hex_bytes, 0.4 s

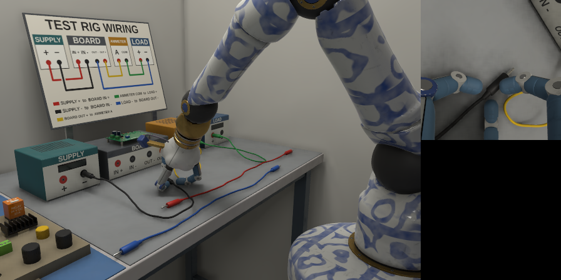R -100 316 822, -31 83 46, 49 -27 83, 24, tips 0 -20 133, 17 10 133, -17 11 133. Base. Camera 323, 0 25 97, 100 0 0

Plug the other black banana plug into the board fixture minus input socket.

7E17EA7FA7F57F87F9EF08008377FC7CC7D78018377DE801800800800
